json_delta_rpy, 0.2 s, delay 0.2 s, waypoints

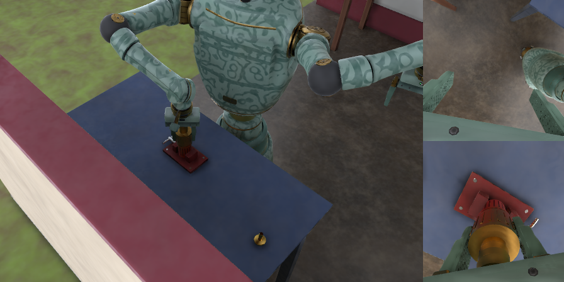R 424 -42 106, 0 0 -100, 47 -88 0, 54. L 181 580 324, 0 0 -100, 0 -100 0, 110. Base. Camera 1171 455 1099, -59 -31 -75, -47 88 1

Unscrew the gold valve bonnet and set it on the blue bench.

{"right": {"position": {"x": -0.4, "y": -0.4, "z": 0.5}, "rotation": {"roll": 0.0, "pitch": 0.0, "yaw": 0.1}, "grip": 0.40}, "left": {"position": {"x": -0.2, "y": -0.5, "z": 0.2}}, "base": {"forward": 0.0, "left": 0.1, "turn_left": 0.0}}
